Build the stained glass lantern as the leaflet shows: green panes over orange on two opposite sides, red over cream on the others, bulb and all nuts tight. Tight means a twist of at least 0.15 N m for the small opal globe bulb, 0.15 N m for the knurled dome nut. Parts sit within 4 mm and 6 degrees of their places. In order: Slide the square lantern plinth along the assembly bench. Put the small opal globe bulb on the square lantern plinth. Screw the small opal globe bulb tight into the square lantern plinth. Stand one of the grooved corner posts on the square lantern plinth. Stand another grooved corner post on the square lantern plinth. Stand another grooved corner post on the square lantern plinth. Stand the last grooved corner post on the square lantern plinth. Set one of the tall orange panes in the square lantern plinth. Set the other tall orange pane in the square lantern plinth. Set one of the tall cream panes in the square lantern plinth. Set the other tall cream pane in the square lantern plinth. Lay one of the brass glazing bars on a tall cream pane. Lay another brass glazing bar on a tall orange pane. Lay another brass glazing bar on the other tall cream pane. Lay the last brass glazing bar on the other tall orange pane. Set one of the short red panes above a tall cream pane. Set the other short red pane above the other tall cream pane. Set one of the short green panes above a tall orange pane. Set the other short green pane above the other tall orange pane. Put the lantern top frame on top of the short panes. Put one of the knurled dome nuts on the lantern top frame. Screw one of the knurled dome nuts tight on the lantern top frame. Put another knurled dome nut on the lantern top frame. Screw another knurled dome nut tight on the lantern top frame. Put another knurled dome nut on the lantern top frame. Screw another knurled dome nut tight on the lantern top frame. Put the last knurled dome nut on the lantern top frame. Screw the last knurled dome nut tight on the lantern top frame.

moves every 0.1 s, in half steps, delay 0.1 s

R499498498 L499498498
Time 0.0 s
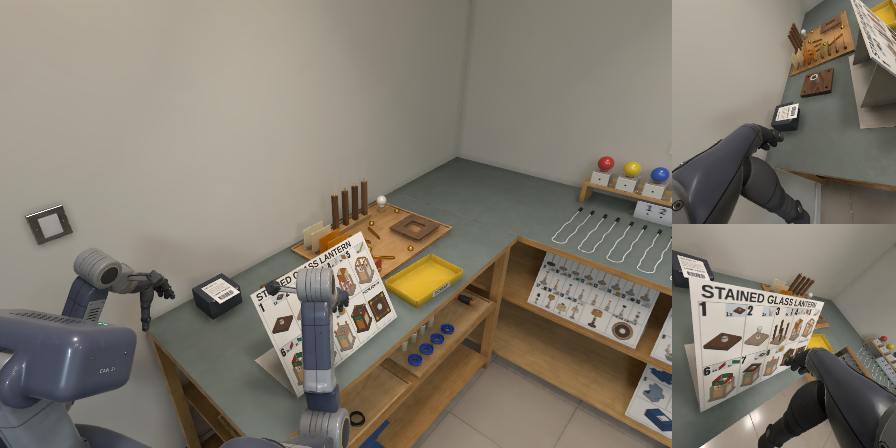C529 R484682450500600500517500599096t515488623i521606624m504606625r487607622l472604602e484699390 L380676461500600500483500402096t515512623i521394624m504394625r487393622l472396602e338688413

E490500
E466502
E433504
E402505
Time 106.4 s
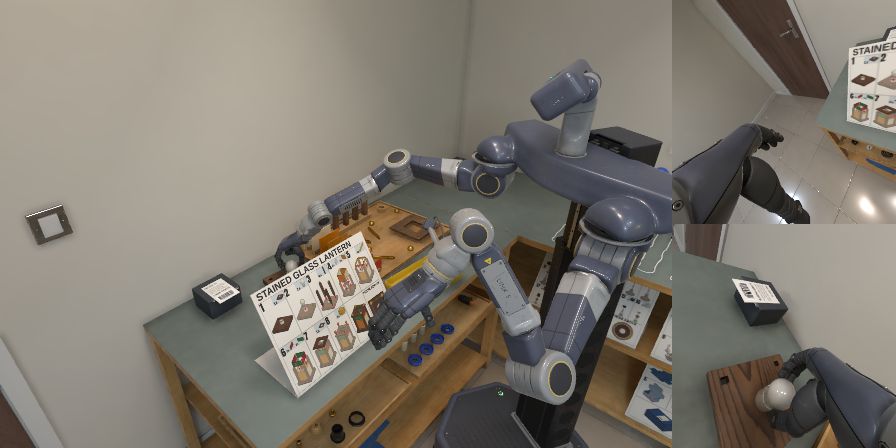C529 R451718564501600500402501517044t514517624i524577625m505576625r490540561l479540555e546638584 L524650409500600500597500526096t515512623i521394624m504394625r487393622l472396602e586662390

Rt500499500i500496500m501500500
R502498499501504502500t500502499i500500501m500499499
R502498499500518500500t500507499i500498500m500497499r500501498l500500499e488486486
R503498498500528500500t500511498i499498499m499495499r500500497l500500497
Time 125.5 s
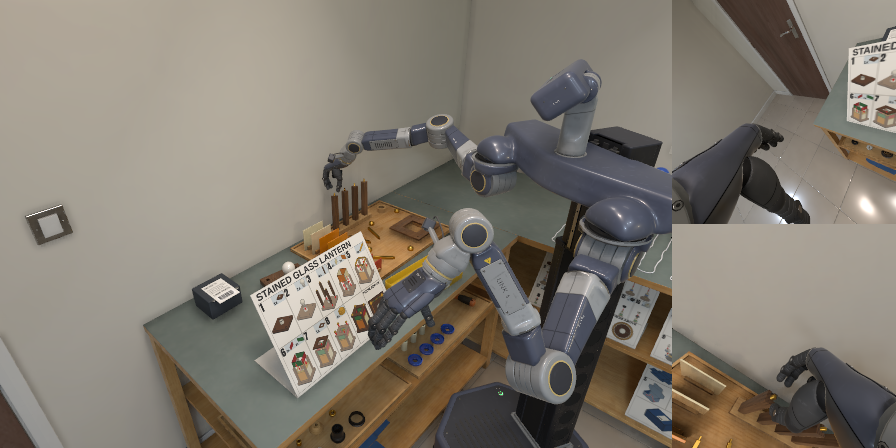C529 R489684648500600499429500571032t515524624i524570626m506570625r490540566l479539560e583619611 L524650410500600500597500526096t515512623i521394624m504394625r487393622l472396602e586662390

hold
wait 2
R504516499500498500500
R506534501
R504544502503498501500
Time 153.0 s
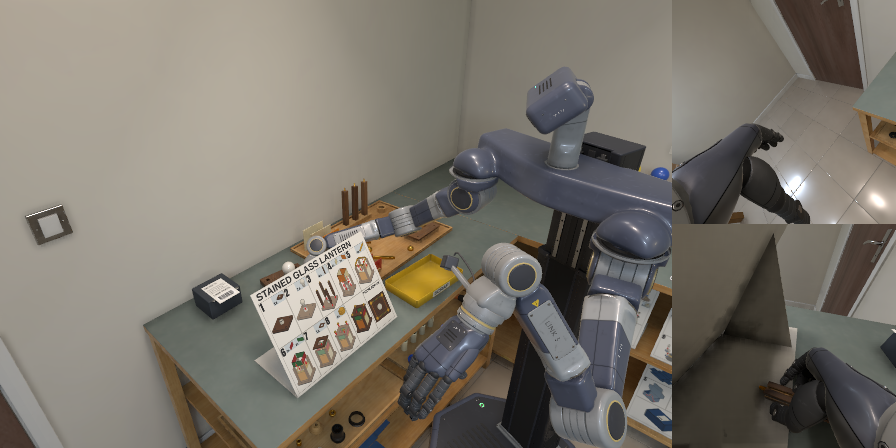C529 R469735510528588462419500441016t515525624i516569626m506543574r490540566l479538560e548679565 L533650374500600500589500545096t515512623i521394624m504394625r487393622l472396602e596662368

hold
hold
Rt500504500i500494499
R502500499
Rt500504500i500495500
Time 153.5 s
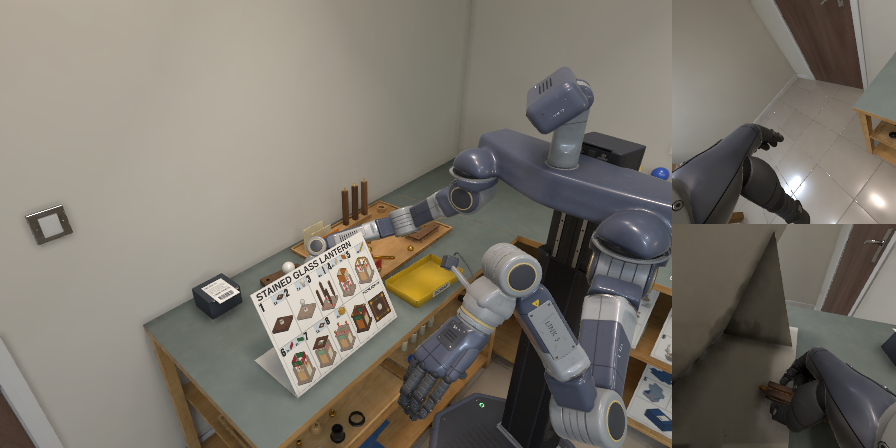C529 R469735510528588462419500441013t515527624i516566625m507543574r490540566l479539559e549679565 L533650374500600500589500545096t515512623i521394624m504394625r487393622l472396602e596662368

Rt500504500i500496500
Ri500496500
Rt500499500i500497500
Rt500503499i501496499m500500499r500500499
Rt500505498i501495498m500500497r500500497l500500498
Rt500507498i501494498
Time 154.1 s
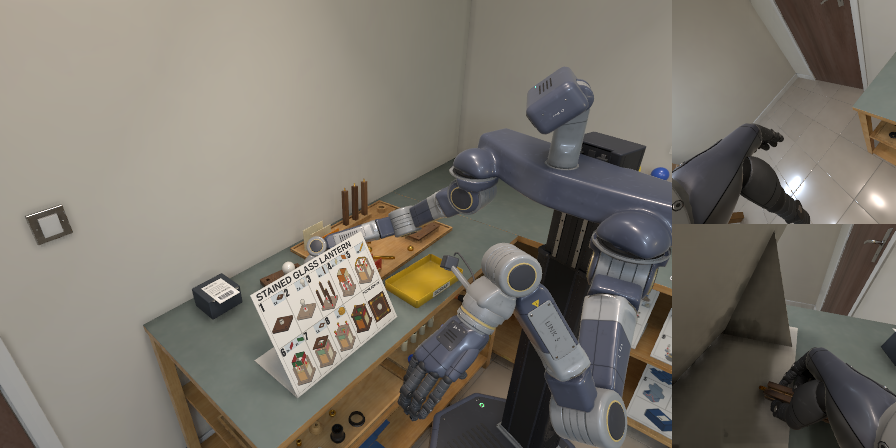C529 R469735510528588462419500441009t515529624i515562626m507543574r490540566l479539559e548679565 L533650374500600500589500545096t515512623i521394624m504394625r487393622l472396602e596662368

Rt500506499i500496499m500500497r500500497l500500497
Ri500496499m500500497r500500497
Rm500500497l500500498
Rt500505499r500501498l500501498
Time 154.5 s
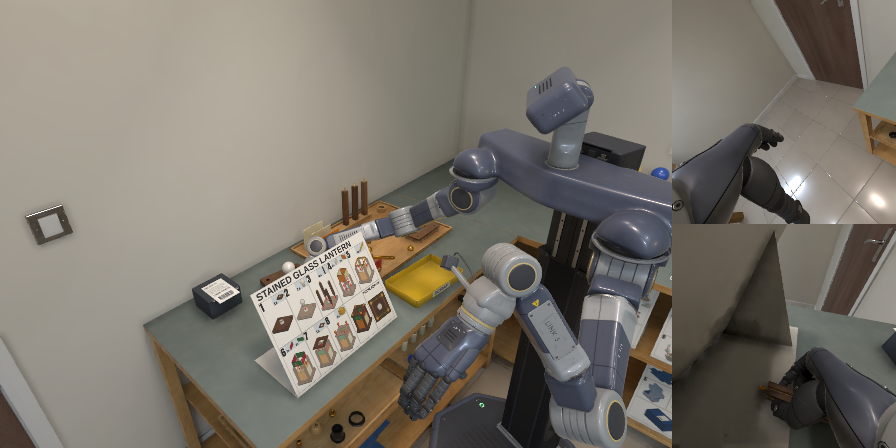C529 R469735510528588462419500441007t515530624i516561625m507543570r490540562l479540556e548679565 L533650374500600500589500545096t515512623i521394624m504394625r487393622l472396602e596662368

hold
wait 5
R501488502494500496500
R501476502488500492500
R501472502488500492500
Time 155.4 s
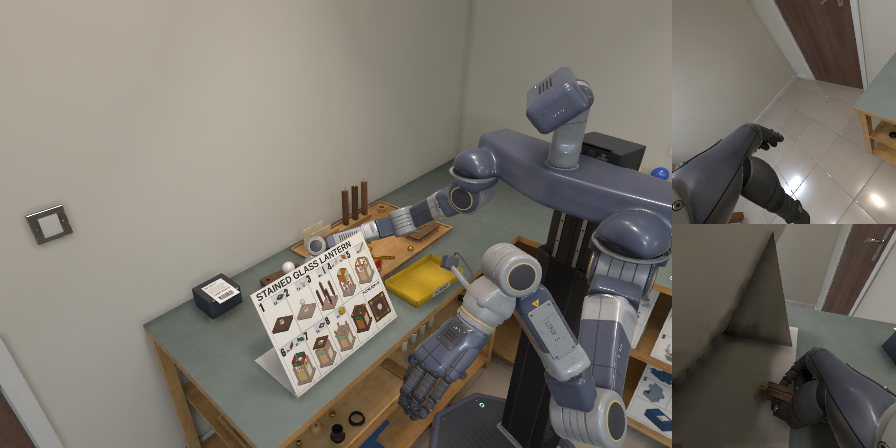C529 R469734510529587460419500441007t515530624i515561625m507543568r490541560l479541554e548679564 L533650374500600500589500545096t515512623i521394624m504394625r487393622l472396602e596662368

R501474502491500495500
R501476502491500495500
R499476503491500495500
R500476504494500496500
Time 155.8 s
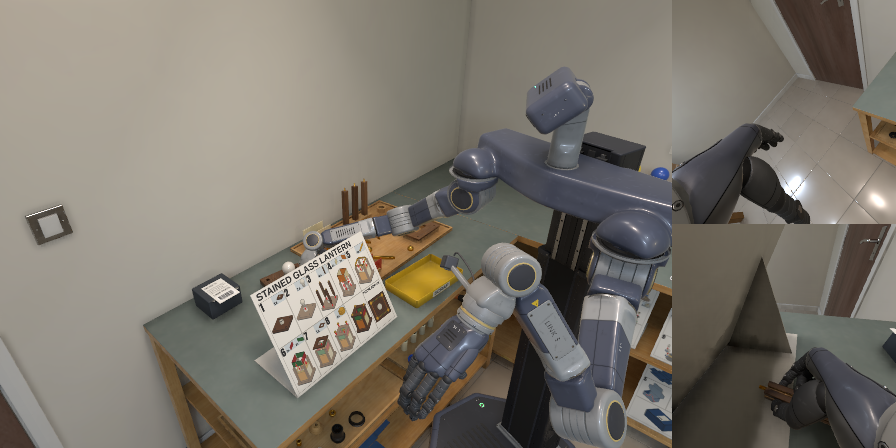C529 R469729510533583455419500441007t515530624i515561625m507543568r490541560l479541554e547677564 L533650375500600500589500545096t515512623i521394624m504394625r487393622l472396602e596662368

R500476504494500496500e489486505
R500474504494500496500
R498474505494500496500
R498476505
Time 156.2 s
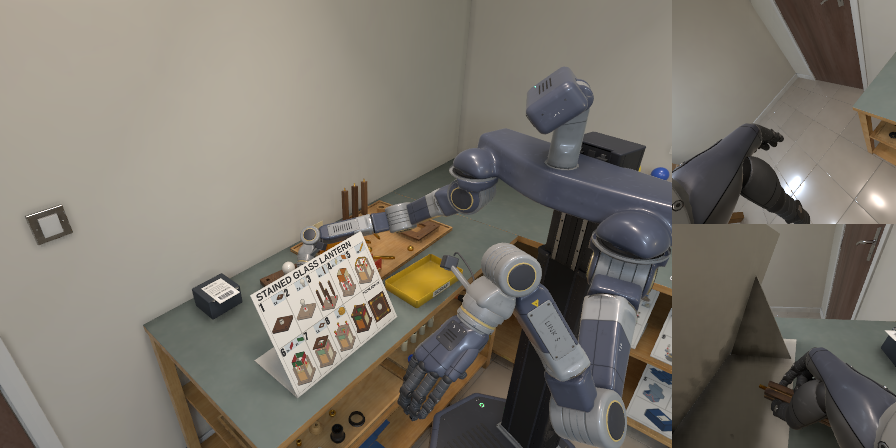C529 R468724511536579450419500441007t515530624i515561625m507543568r490541560l479541554e545675565 L533650375500600500589500545096t515512623i521394624m504394625r487393622l472396602e596662368

R498476505
R496474506497500499500
R497474508
R499476507500500500500
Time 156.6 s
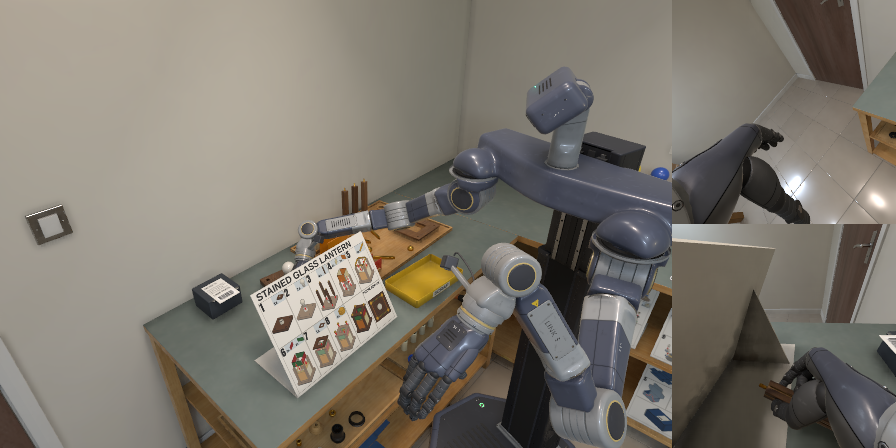C529 R467718512537577448419500441007t515530624i515561625m507543568r490541560l479541554e544673566 L533650375500600500589500545096t515512623i521394624m504394625r487393622l472396602e596662368

R497476508503500503500
R495474509505500502500
R497476508503500503500
R500486504
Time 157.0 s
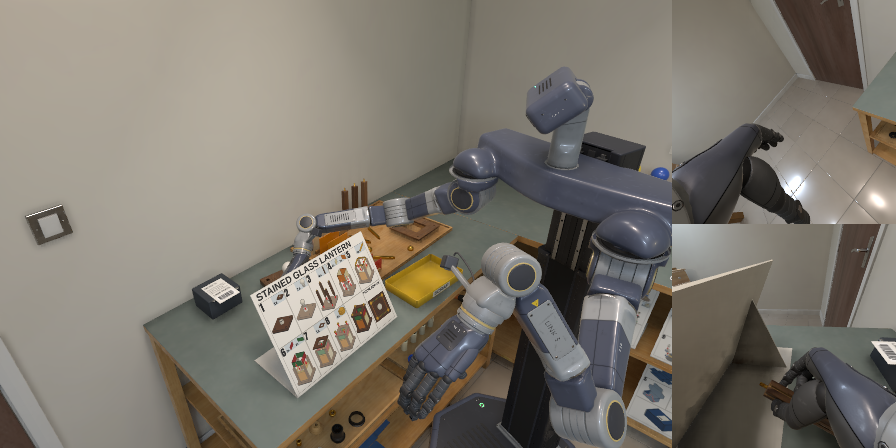C529 R466714514537578449419500441007t515530624i515561625m507543568r490541560l479541554e543671567 L533650375500600500589500545096t515512623i521394624m504394625r487393622l472396602e596662368

hold
hold
hold
R498486505505500502500
